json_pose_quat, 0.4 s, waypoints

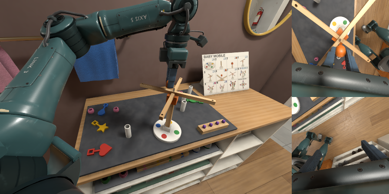R 399 -287 1200, 7 4 -100, 50 -87 0, 110. L 461 133 1136, -1 1 -100, -89 -46 0, 27. Base. Head 28 36. Camera 107 41 1325, 72 38 -58, 47 -88 0
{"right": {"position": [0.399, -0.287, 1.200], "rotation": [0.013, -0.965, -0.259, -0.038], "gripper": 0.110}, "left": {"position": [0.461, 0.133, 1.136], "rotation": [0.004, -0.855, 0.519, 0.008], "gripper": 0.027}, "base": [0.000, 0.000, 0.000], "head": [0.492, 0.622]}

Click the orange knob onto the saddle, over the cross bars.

{"right": {"position": [0.399, -0.287, 1.199]}, "left": {"position": [0.468, 0.128, 1.135], "rotation": [0.004, -0.866, 0.501, 0.000], "gripper": 0.000}, "head": [0.489, 0.622]}
